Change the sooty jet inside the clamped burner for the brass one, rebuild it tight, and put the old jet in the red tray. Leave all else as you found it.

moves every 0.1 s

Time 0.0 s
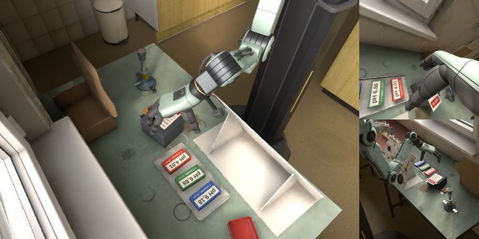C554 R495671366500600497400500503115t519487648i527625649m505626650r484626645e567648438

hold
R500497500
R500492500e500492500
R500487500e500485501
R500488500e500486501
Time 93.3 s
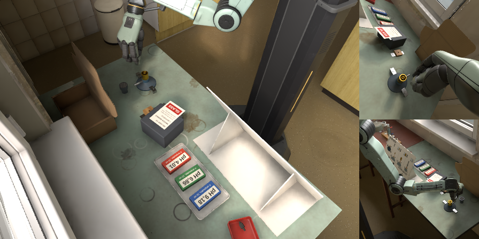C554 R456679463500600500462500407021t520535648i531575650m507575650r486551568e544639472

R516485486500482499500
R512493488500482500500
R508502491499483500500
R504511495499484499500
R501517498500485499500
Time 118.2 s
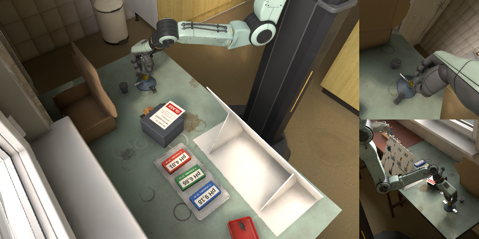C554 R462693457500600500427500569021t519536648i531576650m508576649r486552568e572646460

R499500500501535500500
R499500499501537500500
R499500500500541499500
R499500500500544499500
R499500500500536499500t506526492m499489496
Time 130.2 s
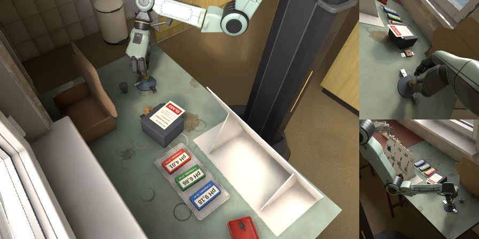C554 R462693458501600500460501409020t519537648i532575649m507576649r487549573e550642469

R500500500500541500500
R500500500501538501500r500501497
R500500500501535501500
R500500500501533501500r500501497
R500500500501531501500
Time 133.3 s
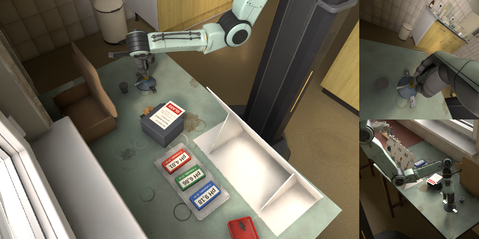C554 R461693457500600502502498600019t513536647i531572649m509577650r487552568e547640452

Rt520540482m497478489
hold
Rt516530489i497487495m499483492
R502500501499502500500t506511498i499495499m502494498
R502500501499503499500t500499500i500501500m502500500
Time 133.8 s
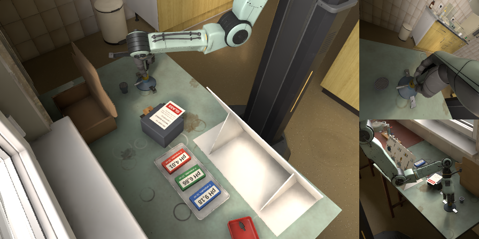C554 R461693457500600501502499600020t513536647i531573649m508577650r487552568e547640452

R502500500499502499500m501501500
hold
Rt501500500i499500500m500501500
R501500500t500498500i499502500m500503500
Rt503494500i499507500m500507500r500499503
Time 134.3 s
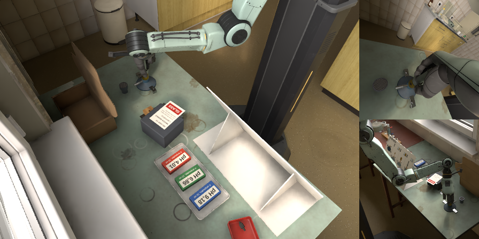C554 R462693457501600501504499600027t513532648i531577650m509581650r487552568e547640452

R500499500499499500500t505490501i499512500m499509500r500499506
R500493500499495500500t505492501i500511500r500499506
R500485500500491500500t503496501i500505500m499502500r500499506
R500478500500487500500t502500500r500498505
R500474499500484500500r500498505
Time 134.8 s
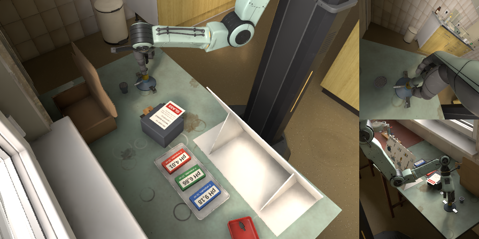C554 R462685457501600500488500599044t519524649i530588650m508588650r487549577e550641453

R500472499500483500500
R500472500500484500500
R499473500500484500500
R500475500500485500500
R500480500500487500500
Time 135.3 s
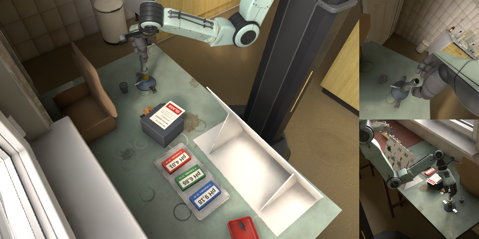C554 R462670457501600500459500591044t519525649i530588650m508588650r487548580e555643454

R497486499500488500500
R492498496500488500500
R485510493500487500500
R479523490500485500500
R474533487500484501500
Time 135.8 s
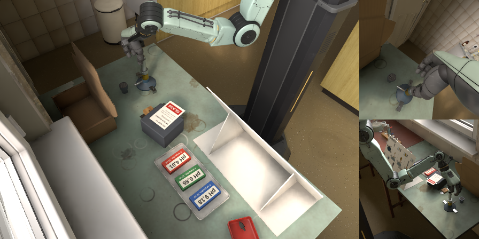C554 R454675453501600501436500577044t519525649i530588650m508587650r487548580e556643455

R473536486500484501500
R475534487499485501500
R478530489499487501500
R482526491499489501500
R486520492499491501500
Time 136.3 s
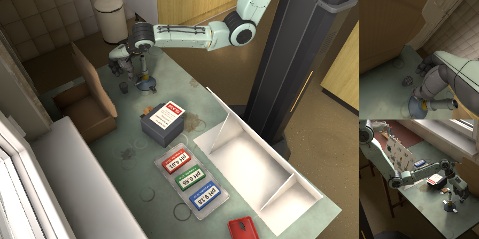C554 R442692447501600501419501558044t519525649i530588650m508587650r487548580e552642455

R489514494500494501500
R494507497500497501500
hold
hold
hold
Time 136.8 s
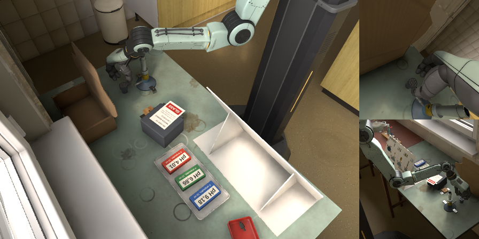C554 R440695446501600501416500555044t519525649i530588650m508587650r487548580e551642454

hold
hold
R500510500
R500519499499499501500
R500520499
R500515500
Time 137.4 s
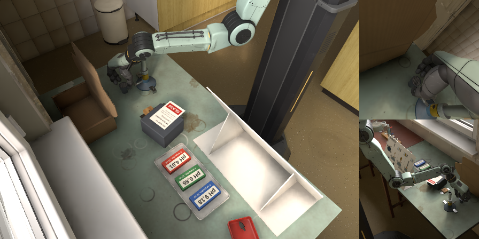C554 R440701446500600500416500554044t519525649i530588650m508587650r487548580e551642455

R499508500
hold
hold
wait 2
Rt500501500i500499500m500498500
Rt500505500i500496500m500495500
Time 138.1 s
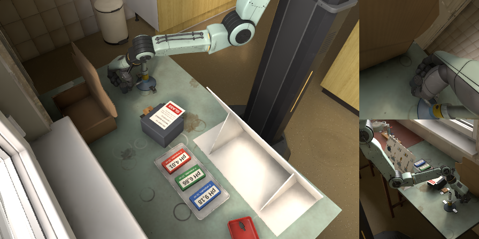C554 R440703446500600500416500554043t519525649i530587650m508587650r487548580e551642455

R501499500t500508500i500492500m500492500
Rt500510500i500490500m500490500
R500500500501500499500t500511500i500490500m500489500
R500500500t501500500i500501500m500499500
Rt502516495i499495498m500494496r500500498
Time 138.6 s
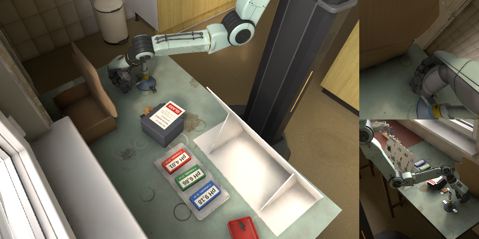C554 R440703446500600500416500554029t519530650i531579650m508578651r487548580e551642455

R500499500t504533488i498487495m499487493r500500496
R500487500t505542482i497480493m499480490
R500473500t505539483i497479493r500500496
R501461500t505540483i497477492m499478490r500500497
R503454501500499500500r500500497
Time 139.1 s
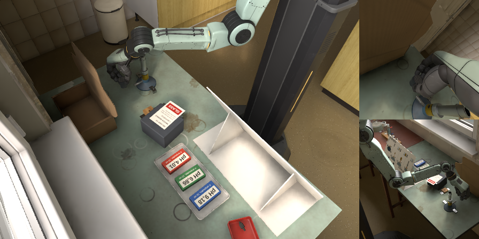C554 R440692446500600500416500554025t520535648i531580650m507578649r487548574e551642455

R507452504m500479491r500501497
R512453506500498500500
R519457510500497499500r500501497
R525462513500497499500
R529472515500497499500r500501497
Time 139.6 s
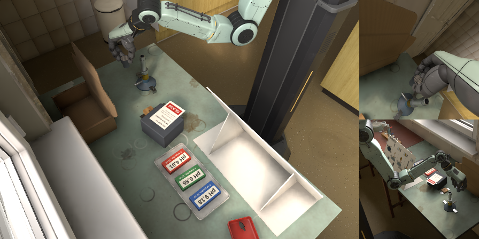C554 R449668450500600500414500551025t520534648i531579650m509578650r487549570e555643456

R530480516500497499500
R526487514500497499500
R521493511r500502499
R514500507500499500500
R508505504
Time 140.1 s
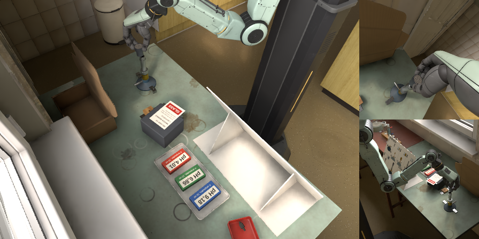C554 R461662457500600500412500547025t520534648i531579650m509578650r487552567e565645460

R503504502
R501502500500500499500
hold
hold
hold
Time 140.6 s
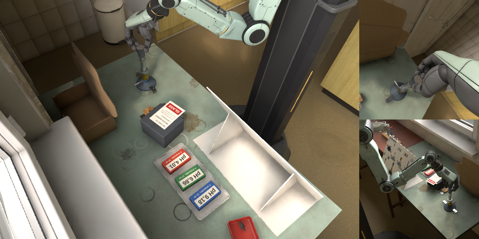C554 R462663457500600500412500547025t520534648i531579650m509578650r487552567e566645460

R501499501
R501500501
R501503501
R501507500
R500509500
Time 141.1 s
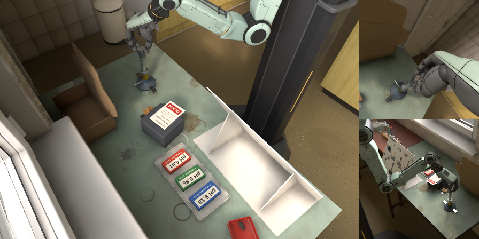C554 R463664457501600500412501547025t520534648i531579650m509578650r487552567e567645460

R500509500
R501511500
R501514500
R500514500
R501516500i497479493
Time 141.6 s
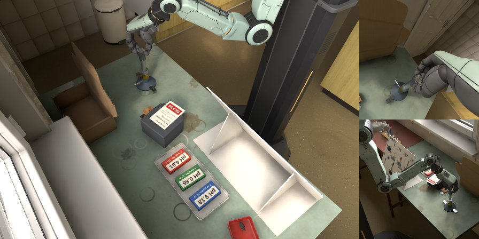C554 R462667457499600500412499547025t519534648i531578649m509578649r487552567e568646460

R501519500
R501521500
hold
R501516499
hold
hold
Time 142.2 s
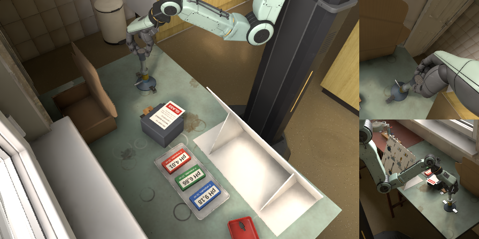C554 R462669458498600500412499547025t519533648i532577649m509577648r487552567e569646461

R501509499
R501503499
R501500499
R501497499
R501496499
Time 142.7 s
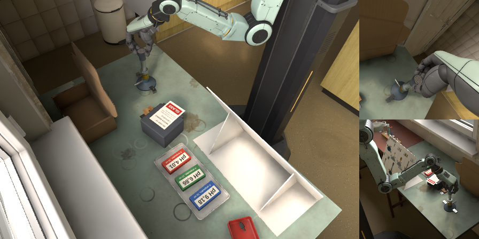C554 R462668458500600500412500547025t519534648i532578649m509577649r487552567e569646460

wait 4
R501499500500500500500
hold
hold
hold
R500499500500500500500
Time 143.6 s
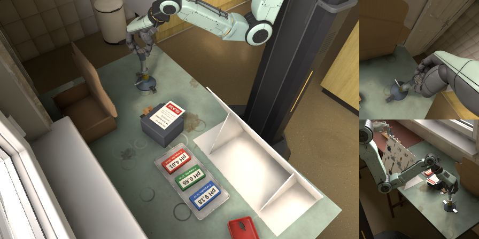C554 R462668458500600500412500547025t519534648i532578649m509577649r487552567e569646460

hold
hold
hold
R500500500500500500500
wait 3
R500498500t504534488i496484495m498483493
R501497499499499499500t501514497i498494499m499493498
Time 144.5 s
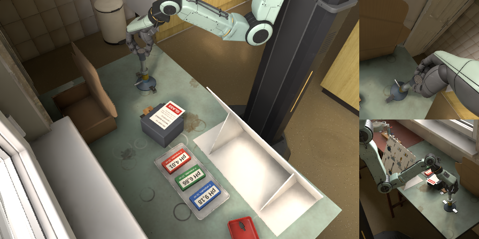C554 R462668458500600501412499547025t519533648i532578649m508577649r487552567e569646460

Rt500499500i501500500m501500500
Ri501500500m501500500
Ri500500499m501500499
Rt500500499i499500499m500500499
Rt500498499i500502499m500501499
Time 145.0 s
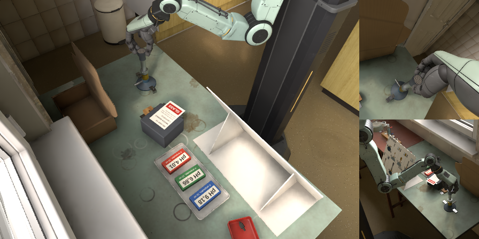C554 R463668457500600500411500546030t519531648i533581649m509580650r487552567e569646460

R500499500t500493500i499506500m500505500r500499503
Rt500491501i499511501m500510500r500498506
R500498500t500491501i499511501m499513500r500499506
R500486500t500491500i499510500m499511500r500499507
R499473500500500501500t500490500i499510500m500509500r500499506
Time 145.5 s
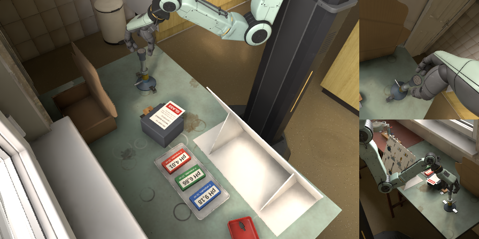C554 R463666457500600500411500546052t519521649i532593650m508593650r487550573e567646460

R491465500500501504500t500491500m500507500r500498505
R483462500500501507500m500504500
R477467499500500509500
R475475499500500510500r500500501
R478482500500500509500
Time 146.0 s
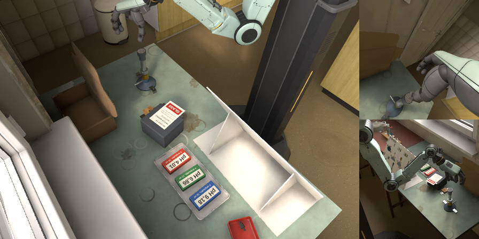C554 R452647457486599500412488547070t519511649i531601650m508600650r487548579e558644459

R484487500500500507500
R491492500500500505500
hold
hold
hold
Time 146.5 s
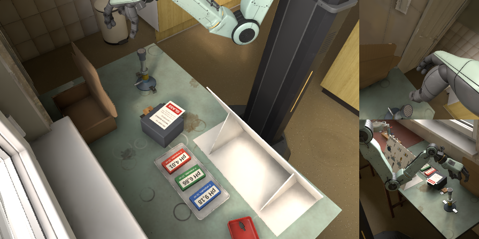C554 R447643457479598500413482547070t519511649i531601650m508600650r487548580e556643458

hold
hold
hold
hold
hold
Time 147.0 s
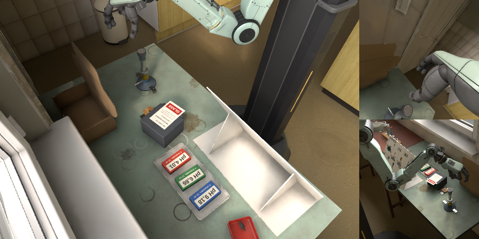C554 R448643457479598500413482547070t519511649i531601650m508600650r487548580e556643458

hold
hold
hold
hold
hold
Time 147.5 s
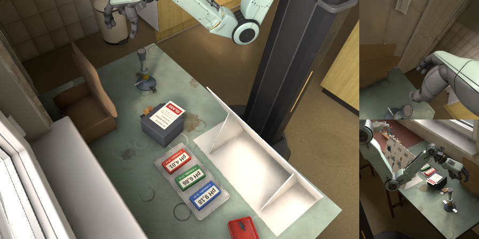C554 R448643457479598500413482547070t519511649i531601650m508600650r487548580e556643458

done
